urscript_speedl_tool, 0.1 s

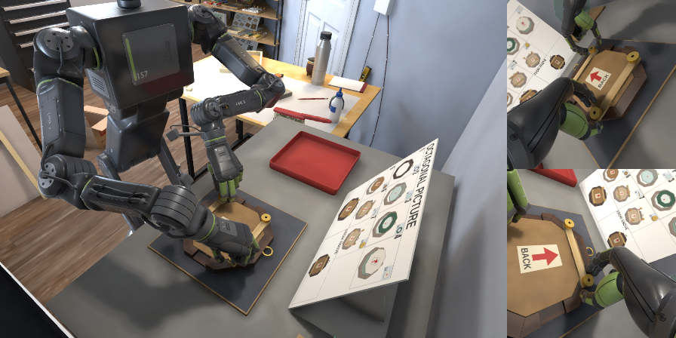R -26 578 388, -1 100 0, 98 1 21, 36, tips 15 21 124, 24 72 126, 6 72 125, -10 41 64, -22 39 58. L -66 575 586, 1 100 0, -51 0 86, 35, tips 15 -21 124, 24 -71 125, 6 -72 125, -10 -41 64, -22 -40 58. Base. Camera 632, 2 64 77, 100 -4 0

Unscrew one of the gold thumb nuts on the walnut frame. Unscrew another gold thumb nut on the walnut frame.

speedl(in_tool([0.010, -0.004, 0.000, 0.01, 0.00, 1.83]), a=5) # right
rq_move(160) # right
set_thumb([0.000, 0.000, 0.000]) # right
set_index([0.000, 0.000, 0.000]) # right
set_middle([0.000, 0.000, 0.000]) # right
set_ring([0.000, 0.000, 0.000]) # right
set_little([0.000, 0.000, 0.000]) # right
speedl(in_tool([-0.003, 0.009, -0.004, -0.08, 0.06, 1.97]), a=5) # left
rq_move(162) # left
set_thumb([0.000, 0.000, 0.000]) # left
set_index([0.000, 0.000, 0.000]) # left
set_middle([0.000, 0.000, 0.000]) # left
set_ring([0.000, 0.000, 0.000]) # left
set_little([0.000, 0.000, 0.000]) # left
set_base([0.000, 0.000, 0.00])
